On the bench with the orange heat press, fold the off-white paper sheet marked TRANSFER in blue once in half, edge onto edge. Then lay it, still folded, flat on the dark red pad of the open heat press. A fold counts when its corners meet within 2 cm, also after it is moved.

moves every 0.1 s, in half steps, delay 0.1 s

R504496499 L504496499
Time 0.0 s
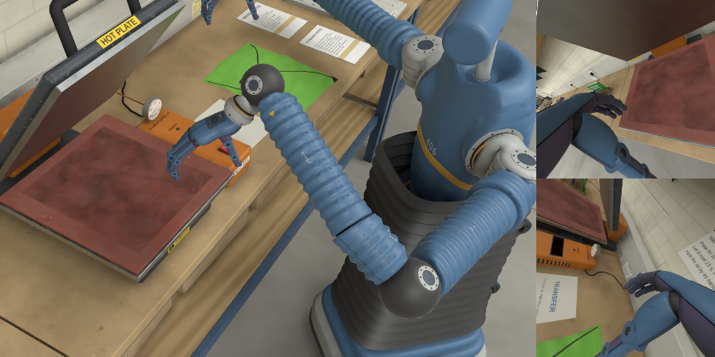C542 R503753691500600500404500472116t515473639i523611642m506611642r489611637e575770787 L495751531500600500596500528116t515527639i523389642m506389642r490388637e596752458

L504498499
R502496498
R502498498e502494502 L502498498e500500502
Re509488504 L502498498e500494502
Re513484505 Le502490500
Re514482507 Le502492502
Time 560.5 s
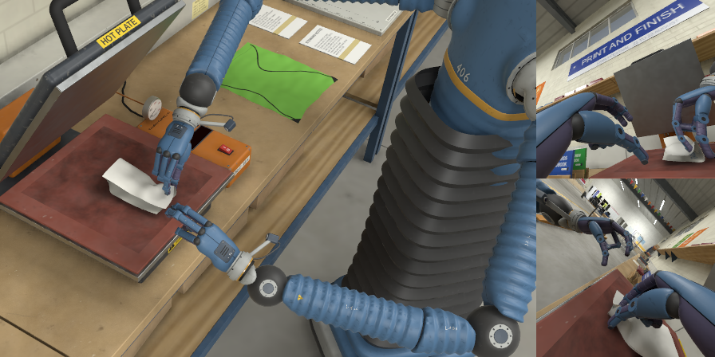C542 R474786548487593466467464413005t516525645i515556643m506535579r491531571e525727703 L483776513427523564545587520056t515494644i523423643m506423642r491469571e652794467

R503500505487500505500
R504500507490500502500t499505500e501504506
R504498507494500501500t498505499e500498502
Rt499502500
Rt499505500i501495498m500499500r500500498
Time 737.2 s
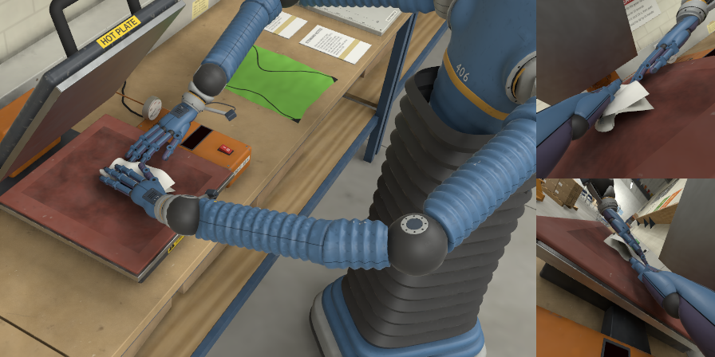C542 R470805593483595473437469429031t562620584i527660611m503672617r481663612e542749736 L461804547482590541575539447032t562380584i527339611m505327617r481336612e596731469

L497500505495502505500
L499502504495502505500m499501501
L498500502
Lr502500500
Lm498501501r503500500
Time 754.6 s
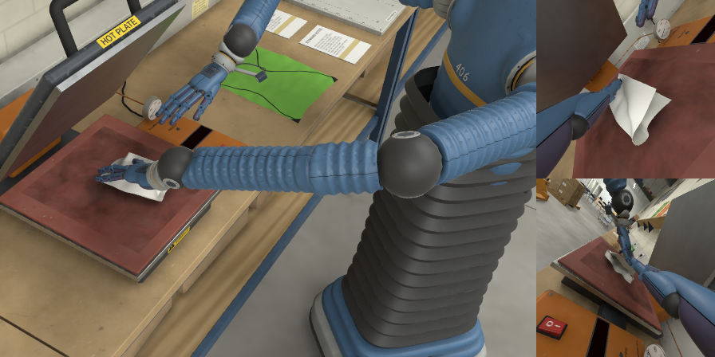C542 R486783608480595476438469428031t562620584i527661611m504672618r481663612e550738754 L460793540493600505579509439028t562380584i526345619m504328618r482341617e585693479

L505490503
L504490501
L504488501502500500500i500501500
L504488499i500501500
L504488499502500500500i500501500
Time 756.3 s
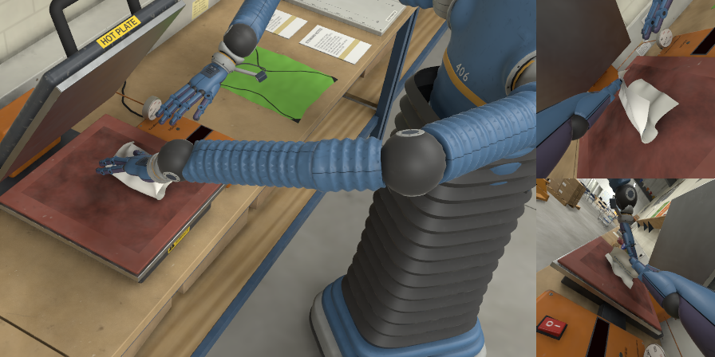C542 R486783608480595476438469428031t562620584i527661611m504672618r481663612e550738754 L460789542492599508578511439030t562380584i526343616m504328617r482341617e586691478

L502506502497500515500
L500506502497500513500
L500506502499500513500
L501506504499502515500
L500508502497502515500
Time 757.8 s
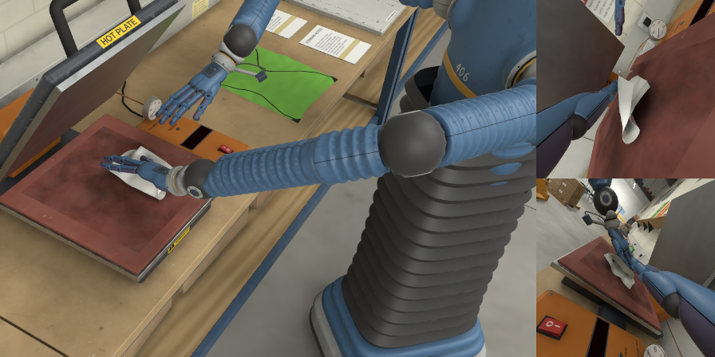C542 R486783608480595476438469428031t562620584i527661611m504672618r481663612e550738754 L458796545458591502568533435030t562380584i526343616m504328617r482341617e585685482

L502504502499500504500
L503502504e496522499
L503502504
L504502501
L504500499500500502500
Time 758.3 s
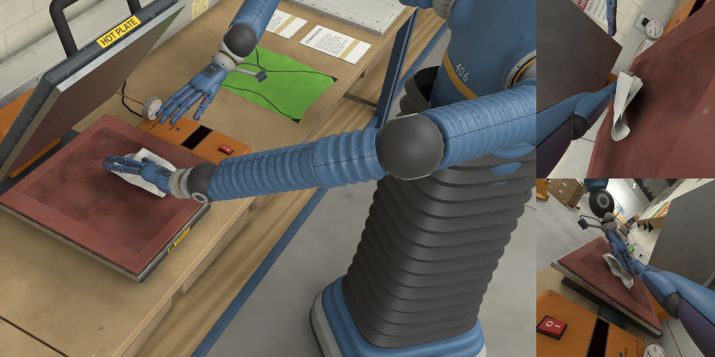C542 R486783608480595476438469428031t562620584i527661611m504672618r481663612e550738754 L458798545456590502567535435030t562380584i526343616m504328617r482341617e584686482

hold
hold
hold
R511518483505504505500
R518540470512508508500
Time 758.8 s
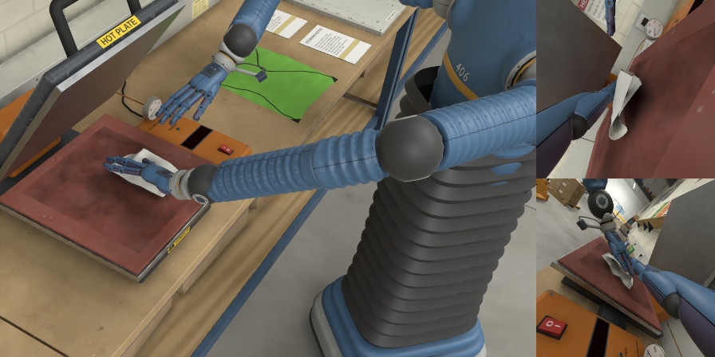C542 R486783608480595476438469428031t562620584i527661611m504672618r481663612e550738754 L458798545455589502567535435030t562380584i526343616m504328617r482341617e584686482

R522552461514510507500
R519548463514510507500
R515544464511508506500
R507534466509506506500
R500524469
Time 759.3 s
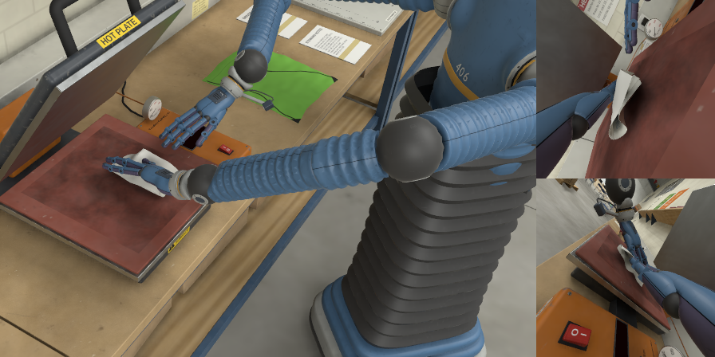C542 R490796599473596489434474430031t562620584i527661611m504672618r481663612e544749741 L458798545455589502567535435030t562380584i526343616m504328617r482341617e584686482

R492512471502502502500
R488506474
R487504476
R489504478
R492502481
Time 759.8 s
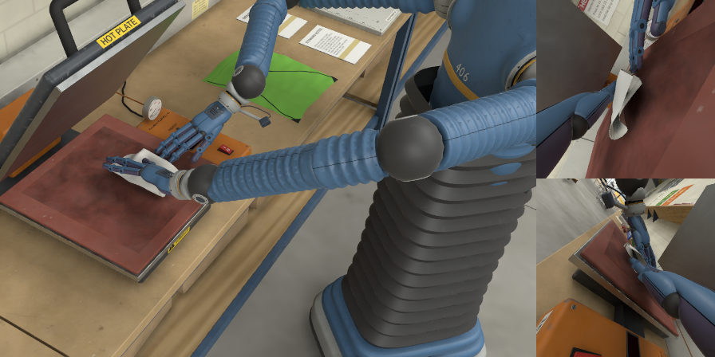C542 R487800592472596492433474430031t562620584i527661611m504672618r481663612e541751734 L458798545455589502567535435030t562380584i526343616m504328617r482341617e584686482

R495500485e490498482
R493500487
R496502491
R499502494
R502502498
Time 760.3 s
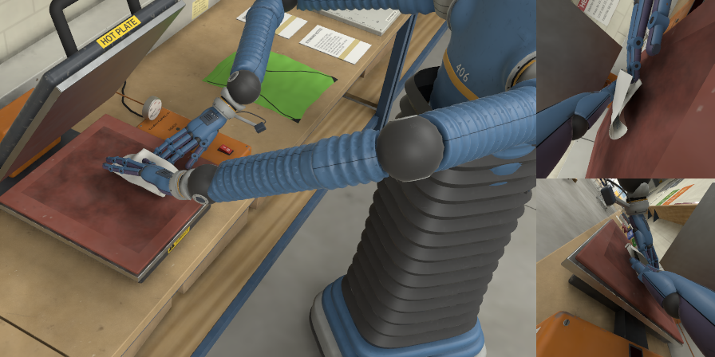C542 R484802589472596492433474430031t562620584i527661611m504672618r481663612e540751731 L458798545455589502567535435030t562380584i526343616m504328617r482341617e584686482

R502502500
R502504500
R502504500
hold
hold
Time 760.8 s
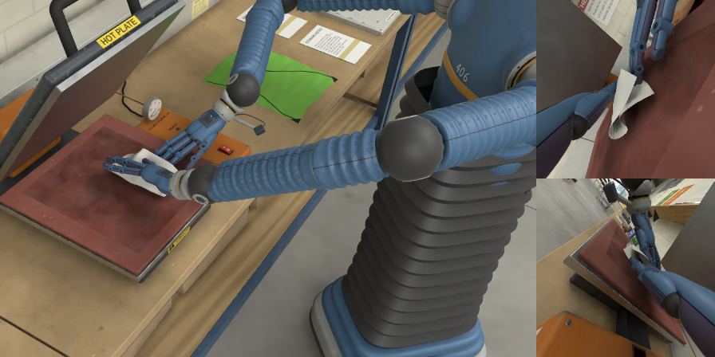C542 R484803589472596492433474430031t562620584i527661611m504672617r481663612e540752731 L458798545455589502567535435030t562380584i526343616m504328617r482341617e584686482

hold
hold
L503496493502500498500
L501494487503500495500
L498494482503500495500
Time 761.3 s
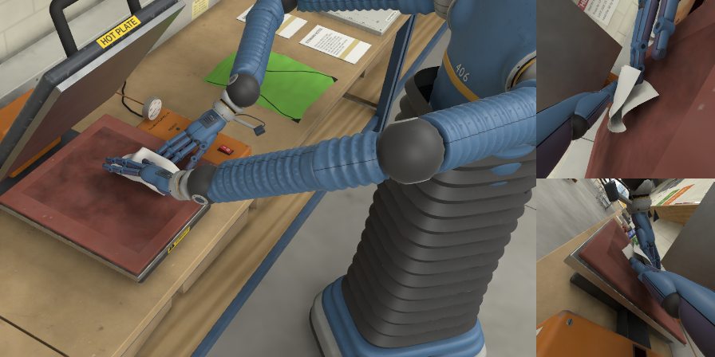C542 R484803589472596492433474430031t562620584i527661611m504672617r481663612e540752731 L458798544457590503568535435030t562380584i526343616m504328617r482341617e585688480

L498494482504500497500
L501496484505500495500
L500494482505498495500
L500494482503498493500
L501496484503500493500
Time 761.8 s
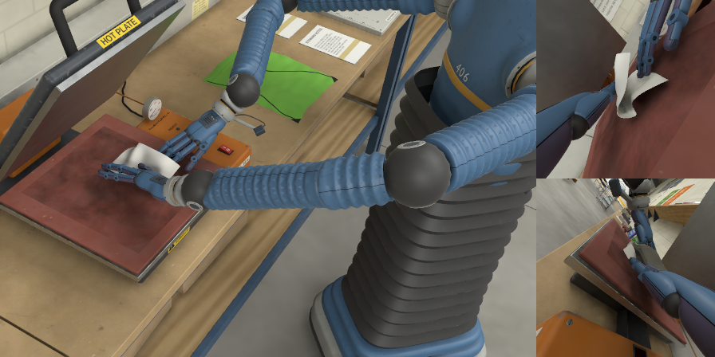C542 R484803588472596492433474430031t562620584i527661611m504672617r481663612e540752731 L457798539461592505570533437030t562380584i526343616m504328617r482341617e589695475

L501496485502500491500
L503498483502498489500
L503494487501498487500
L504496491501498484500
L507496496500498482500
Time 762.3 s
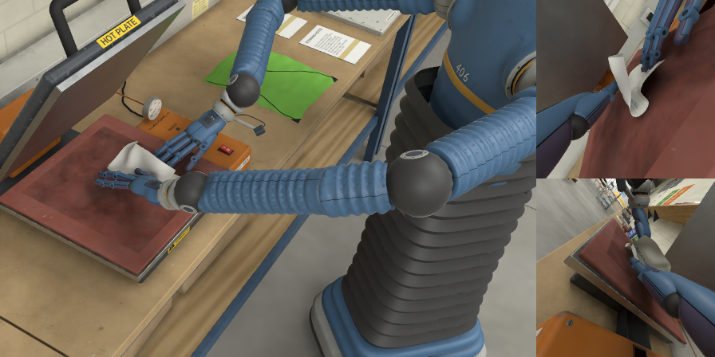C542 R484803588472596492433474430031t562620584i527661611m504672617r481663612e540752731 L458798535472596507574526438030t562380584i526343616m504328617r482341617e589697474

L508496500500498482500
L508498500501498484500
L508498500499498484500
L508496500500500490500
hold
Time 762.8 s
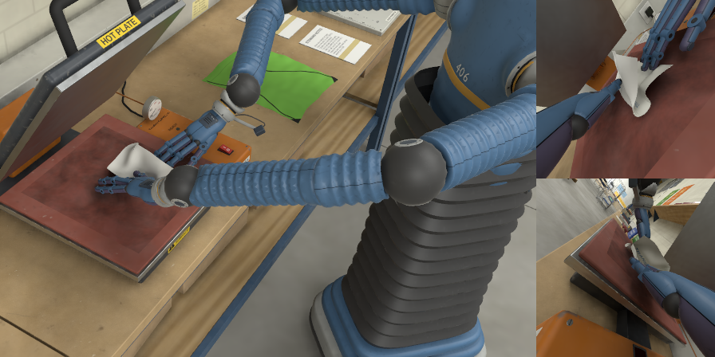C542 R484803588472596492433474430031t562620584i527661611m504672617r481663612e540752731 L460799535486599506578515439030t562380584i526343616m504328617r482341617e587694477

hold
hold
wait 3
L503496504
L506496507
L508496509
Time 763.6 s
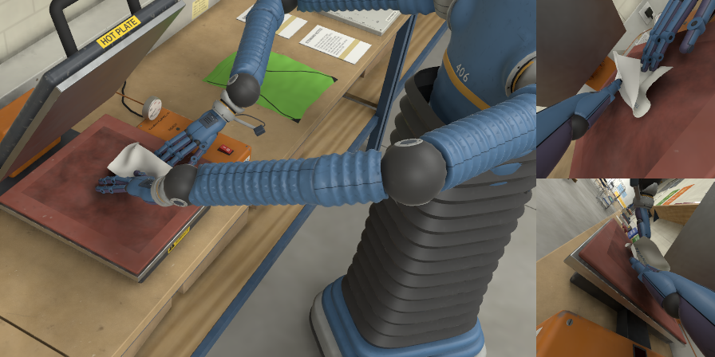C542 R484803589472596492433474430031t562620584i527661611m504672617r481663612e540752731 L460799536486599506578515439030t562380584i526343616m504328617r482341617e587694477

L508496509
L508496509
L508496507
L506496507
L506496507i501496495
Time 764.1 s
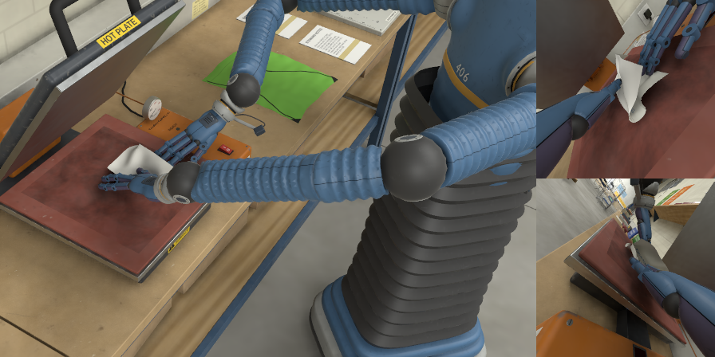C542 R484803588472596492433474430031t562620584i527661611m504672617r481663612e540752731 L462799538486599506578515439030t562380584i526343616m504328617r482341617e586692478

L508496507i501496494
L508496507i501496495
L506494507i500501501
L505494505i500501501
L505494505
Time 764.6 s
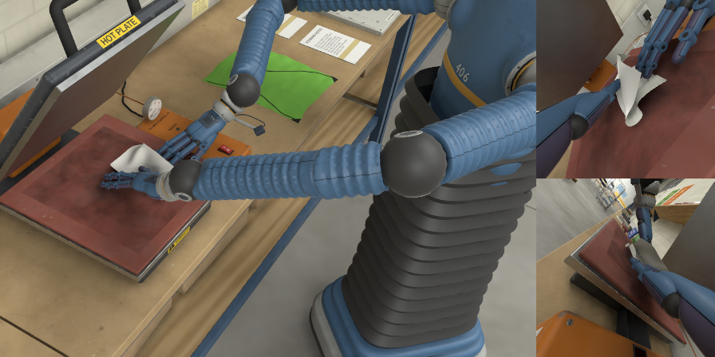C542 R484803589472596492433474430031t562620584i527661611m504672617r481663612e540752731 L462798540486599506578515439029t562380584i526344617m504328617r482341617e586691478

L507494505i501495493
L507494505
L505494505
hold
hold
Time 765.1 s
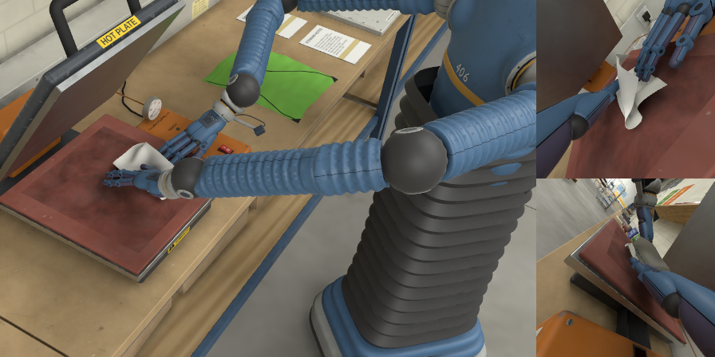C542 R484803589472596492433474430031t562620584i527661611m504672617r481663612e540752731 L463798541486599506578515439030t562380584i526343616m504328617r482341617e586689479

hold
R502498500503500504500
R502498502505500505500
R502498502508500507500
R500498502508500507500
Ri500500501
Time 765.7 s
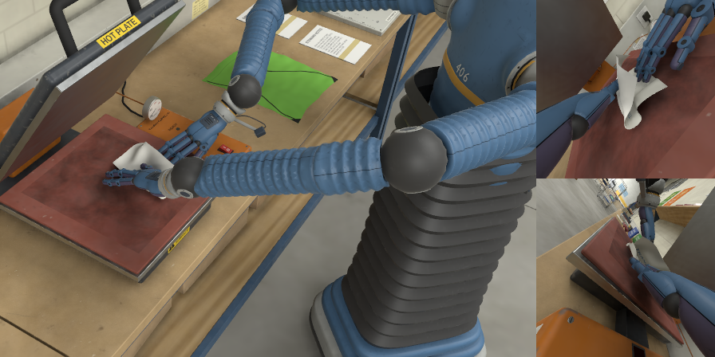C542 R484803589468595495434474429031t562620584i527661610m504672617r481663612e540752730 L463798541486599506578515439030t562380584i527343616m504328617r482341617e586689479

hold
hold
hold
Ri500498502 L504498501500500502500
L505500503
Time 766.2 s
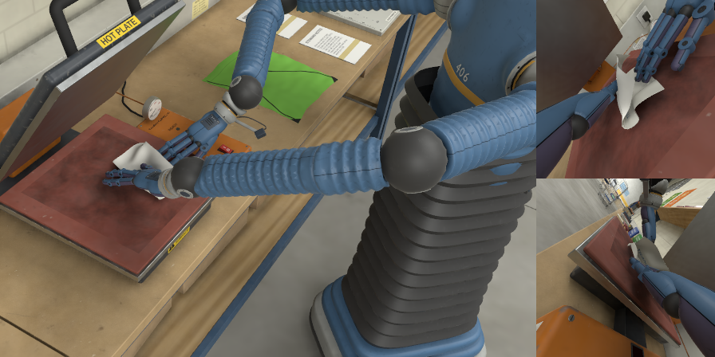C542 R484803589467594496434474429031t562620584i527662610m504672617r481663612e540752730 L463798541486599507578515439030t562380584i527343616m504328617r482341617e586689479

L505500503503502504500
Ri501498502 L505500505503502504500
L507502503503502504500i501496494
R502498500i501498503 L505500505503502504500i502496493
L507502505503502505500i502500498
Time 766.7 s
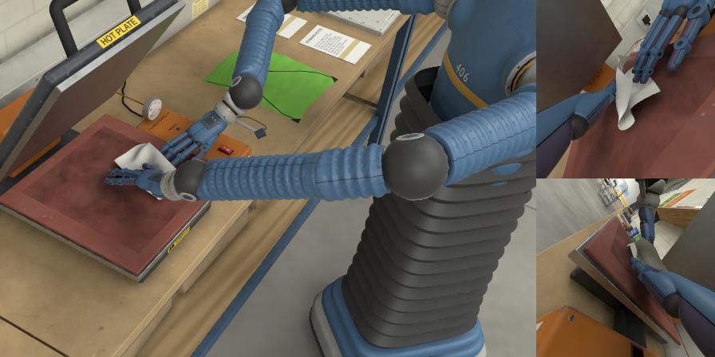C542 R484803589467594496435474429031t562620584i528661610m504672617r481663612e540752730 L464799542483598509577519438030t562380584i526341614m504328617r482341617e587693477

Ri500498503 L505500505503502505500i502499497
L505500505503504504500i502499496
L505500503503504504500i503493488
Ri499497503 L507500503503502504500
Ri499497503 L505500503503502504500i501497496
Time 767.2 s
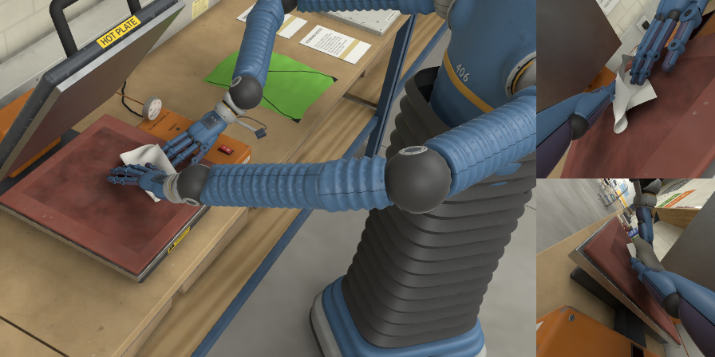C542 R484803589467594496435474429031t562620584i528662611m504672617r481663612e540752730 L464800543480597512575523438032t562380584i528337606m504328617r482341617e589697473

L503496504503502504500i499499501
hold
Li499503505
hold
hold
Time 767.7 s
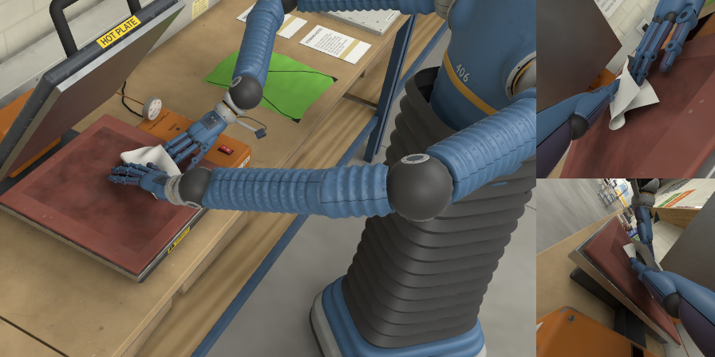C542 R484803589467594496435474429031t562620584i527661611m504672617r481663612e540752730 L464800544479597514574525437032t562380584i527338609m504328617r482341617e590699472

Ri500497503
hold
hold
hold
Ri500497503 L500494498496500499500
L499492494493500497500
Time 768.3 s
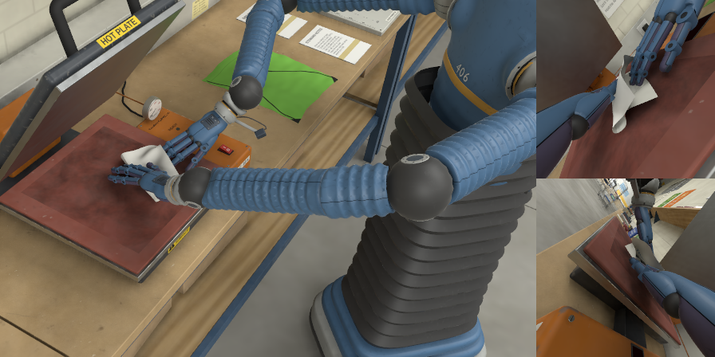C542 R484803589467594496435474429031t562620584i527661611m504672617r481663612e540752730 L464800543479597513574525437032t562380584i527339611m504328617r482341617e590698473

L496490493491500498500
L496492491491500498500
Ri500497504 L496492491491502498500
L498490490491502498500
L498490490492500500500
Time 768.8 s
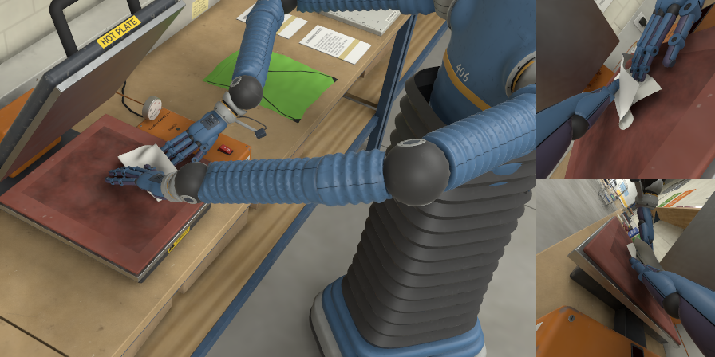C542 R484803589467594496435474429031t562620584i527661611m504672617r481663612e540752730 L463799541481598507574519435031t562380584i527339611m504328617r482341617e588694476

L498492492492500500500
L498492492491500498500
L498492490491500498500
L498492490491502498500e492504510
Ri501497503 L499494488492502500500
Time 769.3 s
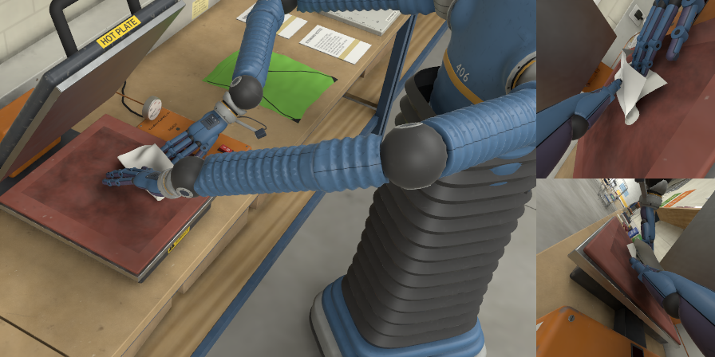C542 R484803589467594496435474429031t562620584i527661611m504672617r481663612e540752730 L462798538482598499574513434031t562380584i527339611m504328617r482341617e586687480

L499492488492502500500
L500492490492502500500
L498492490491500498500
L500494490491500498500
L502494491494502499500
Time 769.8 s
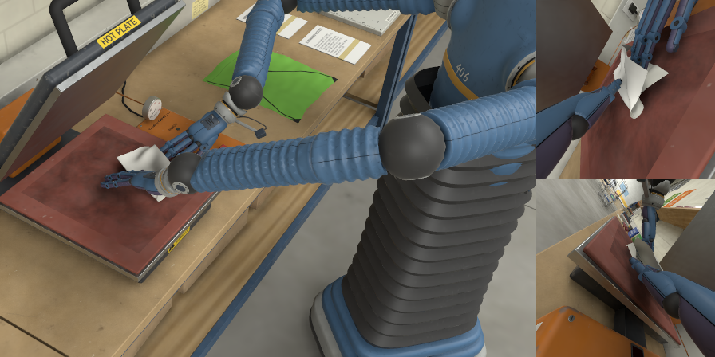C542 R484803589467594496434474429031t562620584i527661611m504672617r481663612e540752730 L461797535484598491573506432031t562380584i527339611m504328617r482341617e584683483

L504494491494502499500
L508494488
L510494490496500501500m500501501
L510496488496500501500m500500501r500501501
Ri501497504 L510494490496500501500m500501501r500497495
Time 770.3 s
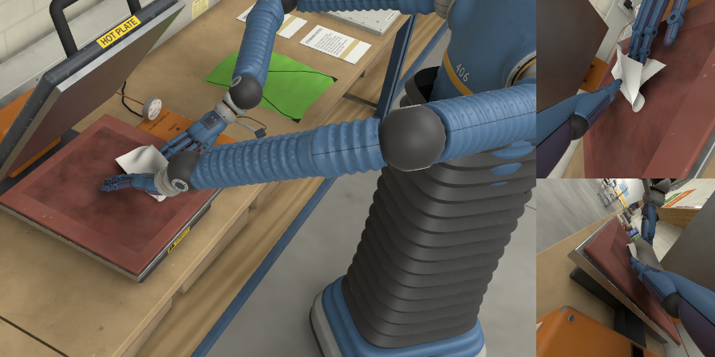C542 R484803589467594496434474429031t562620584i527661611m504672617r481663612e540752730 L462796532484598487572503431032t562380584i527339611m504328617r482341617e584681484

L510496490496500499500m500500501
L510496490496502499500
hold
Ri500496504 Lm501500500
Lm501499499
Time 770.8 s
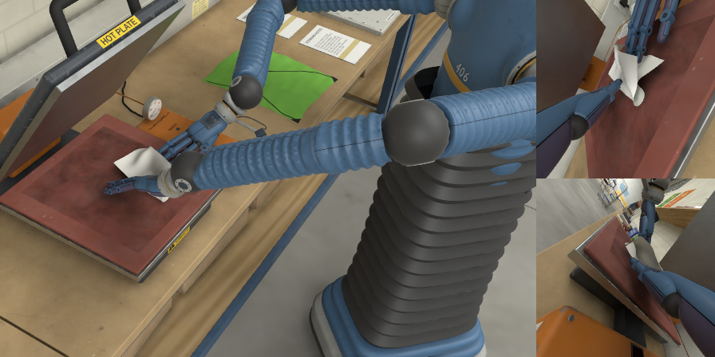C542 R484803589467594496435474429031t562620584i527661611m504672617r481663612e540752730 L464796530484597485572501430032t562380584i527339611m504326616r482341617e585679484

hold
Lm501500499
hold
L501496504
L496496509500498500500m500502502
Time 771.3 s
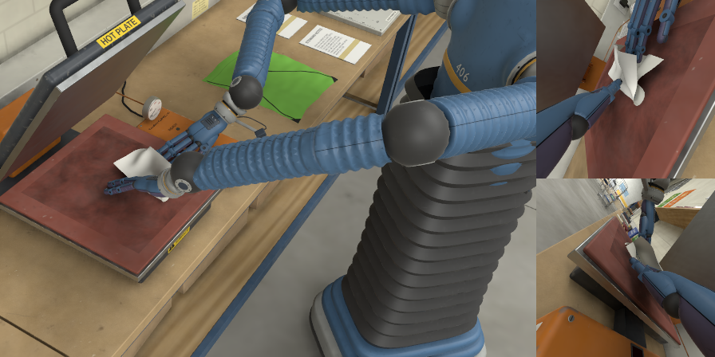C542 R484803589467594496435474429031t562620584i527661611m504672617r481663612e540752730 L464796530484597485572501430033t562380584i527339610m505326615r482341617e585679484

L491496514i500501501
L491496514500498498500
L491496514
L493496514502498500500m500501501
L497498513m500501502
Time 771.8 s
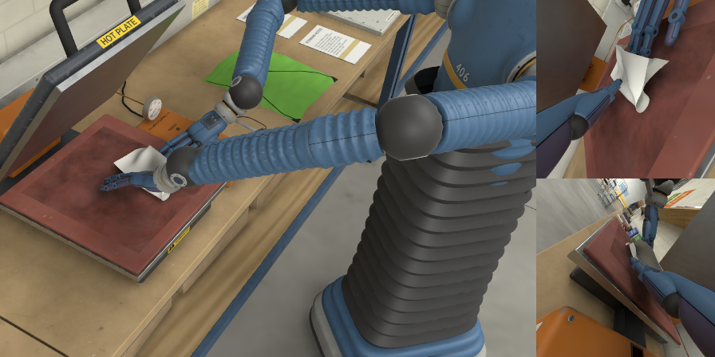C542 R484803589467594496435474429031t562620584i527661611m504672618r481663612e540752730 L461796534485598485573501432032t562380584i527340611m504327617r482341617e582679487

L502498510
L508498509
L510498508m500501501
L509498506500502500500
L508498507
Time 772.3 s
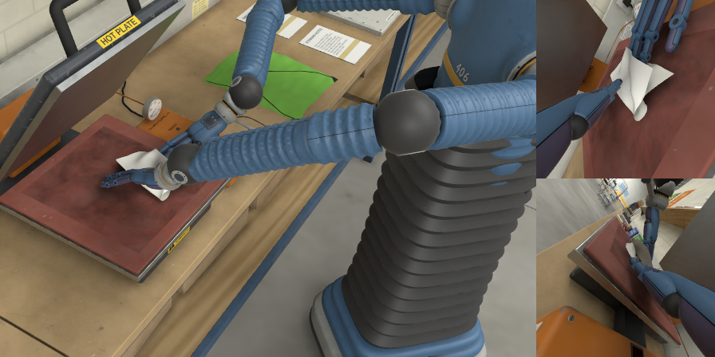C542 R484803589467594496435474429031t562620584i527661611m504672618r481663612e540752730 L461796536484598486573502432032t562380584i527340611m503328617r482341617e582677489

L509500504500500502500m501501501
L511498504
L513498501502500500500
L512498499502502500500m502501501
Ri500497503 L511498496502502502500
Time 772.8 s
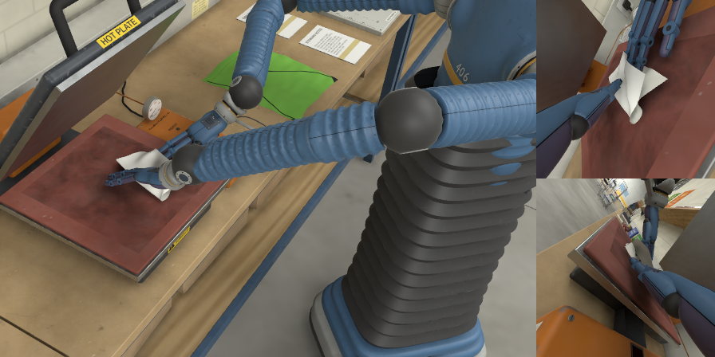C542 R484803589467594495435474429031t562620584i527661611m504672618r481663612e540752730 L464796537484598487573503432031t562380584i527340611m504328617r482341617e583677488

L511498496
L511498496502500500500
Ri501497503 L512498498502500500500
L512498498502500502500m499500500
L512498499504502501500i501500500
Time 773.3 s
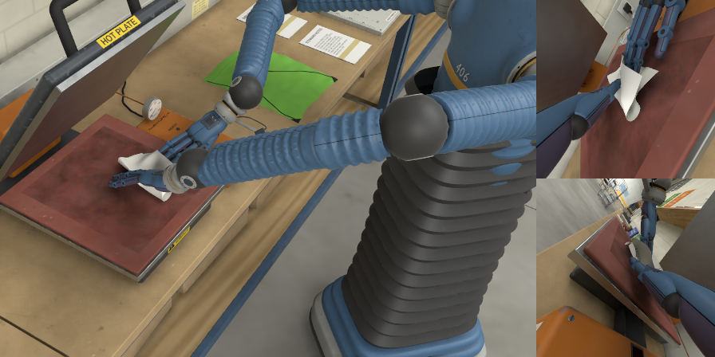C542 R484803589467594496435474429031t562620584i527660611m504672618r481663612e540752730 L466797536483598489573505432031t562380584i526339611m505328618r482341617e584677485

Ri501498503 L510498500504502501500i501500500
L510500500505502503500
L509498502505502503500
L509498502505500503500i501501501
L507498503
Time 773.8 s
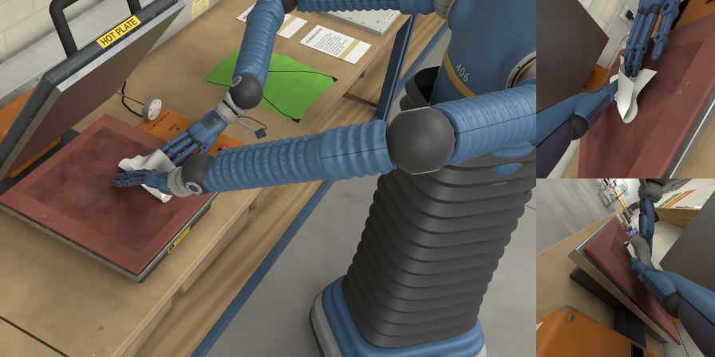C542 R484803589467594495435474429031t562620584i527661611m504672618r481663612e540752730 L467797536481598494572510431032t562380584i527339610m504328618r482341617e587680481

Li501501501
L504496501500502500500
Li501500501
hold
Ri500497503
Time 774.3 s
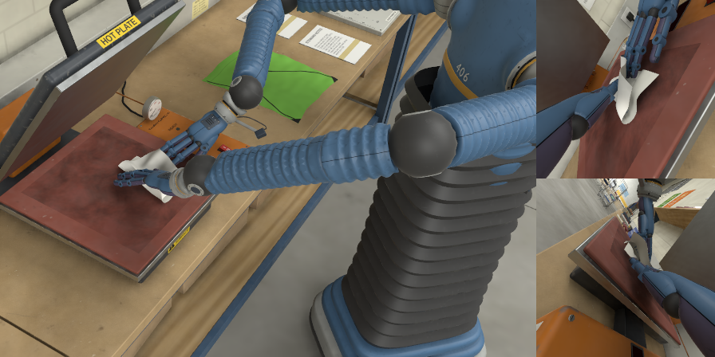C542 R484803589467594495435474429031t562620584i527661611m504672617r481663612e540752730 L468797537480598495572511431032t562380584i527338610m504328618r482341617e588681479

Li501502502
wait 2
L500498502
L497498505
L495498507
L495498507i501501501
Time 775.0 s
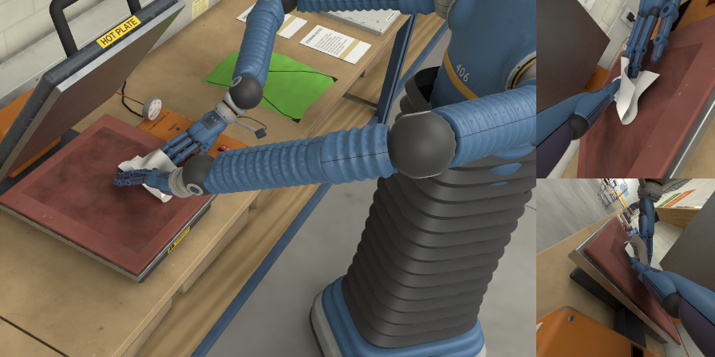C542 R484803589467594496435474429031t562620584i527661611m504672617r481663612e540752730 L467797538480598495572511431031t562380584i527339611m504328618r482341617e587681480

Ri500498503 L497498507
L497498505
L497498505
L497498505
Ri500497503 L499496506
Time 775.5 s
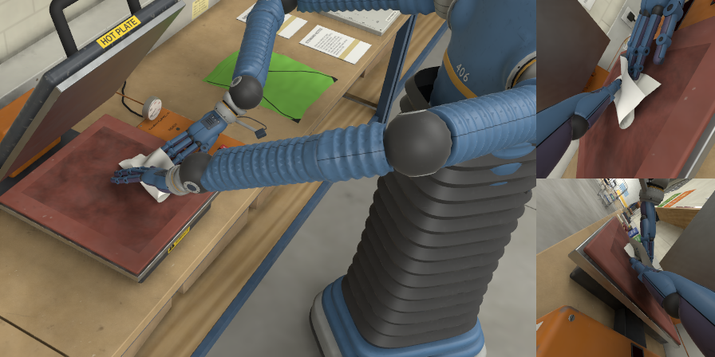C542 R484803589467594496435474429031t562620584i527661611m504672617r481663612e540752730 L466797539480598495571511431031t562380584i527339611m504328618r482341617e586682481

L503496505
L505496505
L505496505
L506496507
L508496507
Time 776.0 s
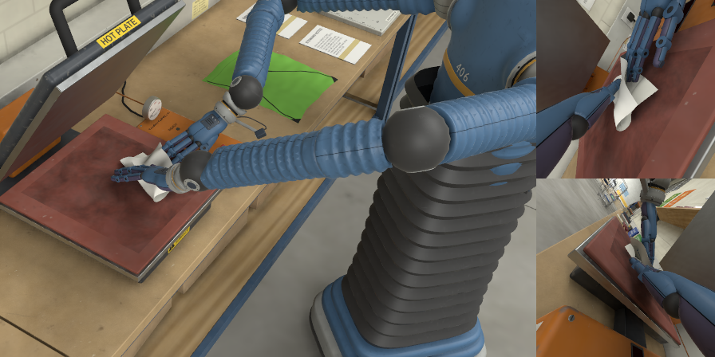C542 R484803589467594496435474429031t562620584i527661611m504672618r481663612e540752730 L466797541480598495572511431031t562380584i527340611m504328618r482341617e585680482

Ri501497503
hold
Rm500501500 Li501500500
hold
L502496500
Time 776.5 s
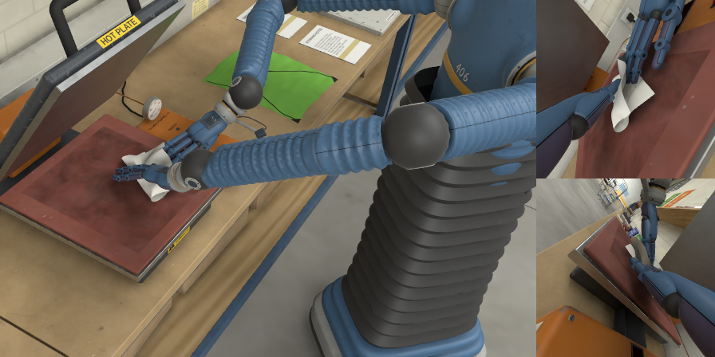C542 R484803589467594496435474429031t562620584i527661611m504673618r481663612e540752730 L466797541480598495572511431031t562380584i527339611m504328618r482341617e585680483

L502496498
Rm500501499 L499496496
L499496494
Rm500501498 L499496494498500498500
Rm500501498 L499496494i499500500
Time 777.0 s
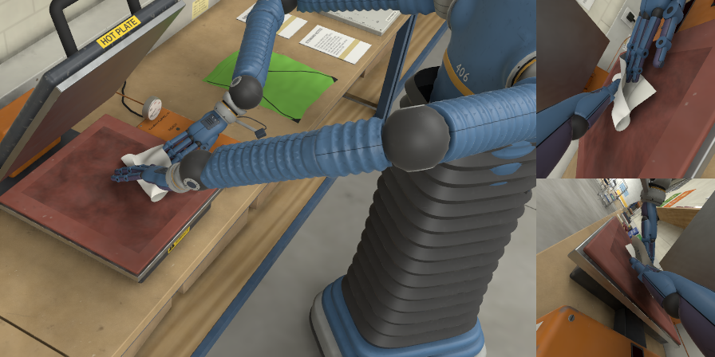C542 R484803589467594496435474429031t562620584i527661611m504673617r481663612e540752730 L466797540481598494572510431032t562380584i528339611m504328618r482341617e585680483

L497496496
Rm500502498 L497496495
L499496494
Rm500502497 L499496494500500498500
Rm500503496 L499496494
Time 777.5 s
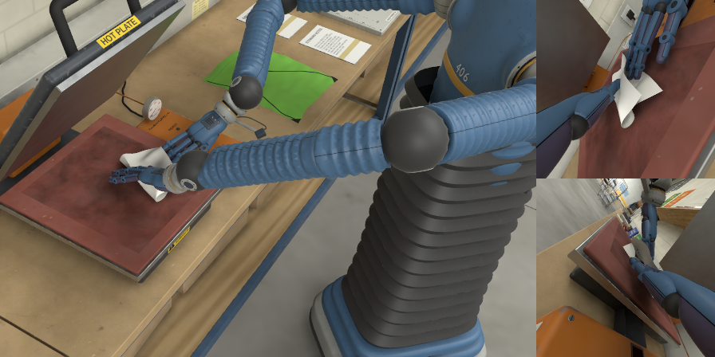C542 R484803589467594496435474429031t562620584i527661611m504673618r481663612e540752730 L464797539482598494572509431031t562380584i527339611m504328618r482341617e585682482

Rm500502497 L499496494498500500500
Rm500502497 L499496494498500500500
L497494496
L499496494500498498500
Rm500502497 L498496492498498498500
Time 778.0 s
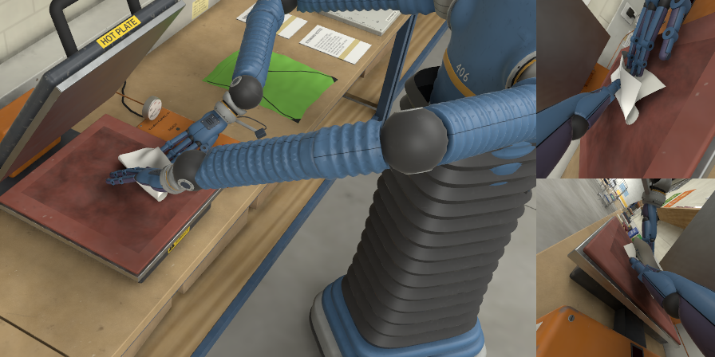C542 R484803589467594496435474429031t562620584i527661611m504672619r481663612e540752730 L463797537483598493572508431031t562380584i527339611m504328618r482341617e585682483

Ri501498503 L499494494498500498500
Rm500502496 L499492494498500498500
Rm500502496 L498492492498500498500
Rm500502495 L498492492498500498500
Ri501498502m500503494 L500494492
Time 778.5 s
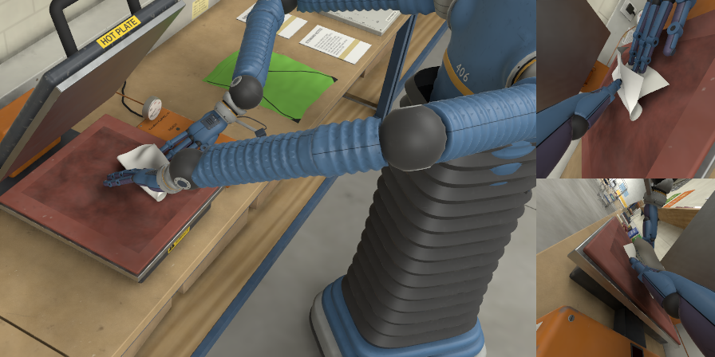C542 R484803589467594495435473429031t562620584i527661612m504671619r481663612e540752730 L462796535484598491572505431031t562380584i527339611m504328618r482341617e584681484

Rm500504493 L500494492498498498500
Ri501497502m500500501 L500492492497498496500e494516501
Rm500498504 L499492494e494522499
L498494492498500498500e494518501
L499494494498500498500e493512506
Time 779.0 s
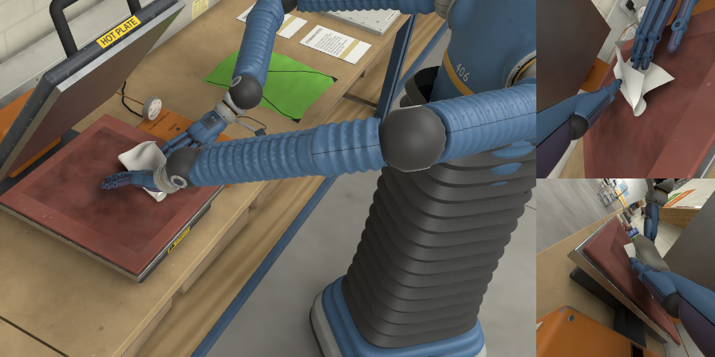C542 R484804589467594496434474429031t562620584i527661610m504673617r481663612e540752730 L462795533486598489573502432031t562380584i527339611m504328618r482341617e584682484

L499490494e493510506
L501492496500500498500e495512503
Ri500498503 Le495514503
hold
hold
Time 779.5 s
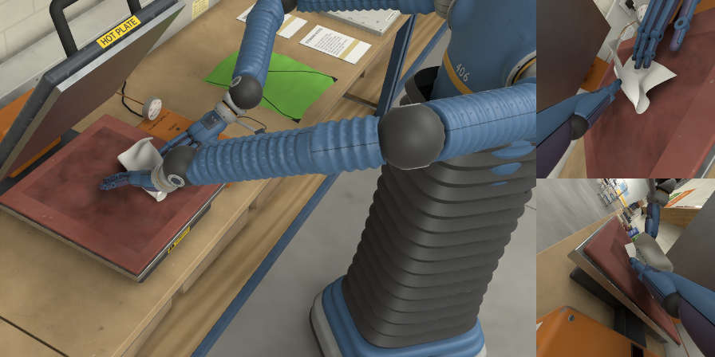C542 R484804589467594496434474429031t562620584i527661610m504672617r481663612e540752730 L461794532488599488573501432031t562380584i527339611m504328618r482341617e584681484

Ri500497504
hold
Ri501497504
hold
R502496498
R503494495500502498500
R505492493497502496500
R507490492497502496500
R507488492497504496500i500498501
